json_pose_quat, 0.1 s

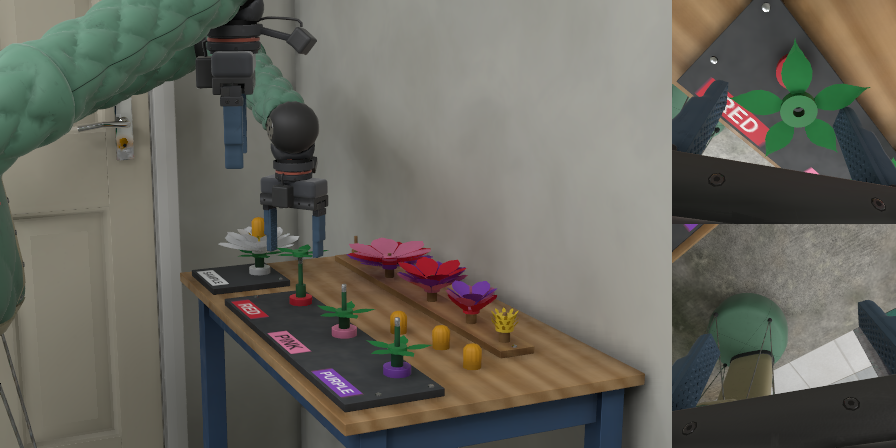R 547 -372 362, 0 0 -100, 0 -100 0, 110. L 617 167 111, 0 0 -100, 83 -56 0, 84. Camera 612 -1720 565, 4 98 -21, 100 -4 -1
{"right": {"position": [0.547, -0.372, 0.362], "rotation": [0.000, 1.000, 0.000, -0.001], "gripper": 0.110}, "left": {"position": [0.617, 0.167, 0.111], "rotation": [0.001, -0.883, -0.470, 0.001], "gripper": 0.084}}

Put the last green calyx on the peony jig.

{"right": {"rotation": [0.001, 1.000, 0.000, -0.001]}, "left": {"position": [0.617, 0.167, 0.106], "rotation": [0.000, -0.882, -0.470, 0.001], "gripper": 0.076}}
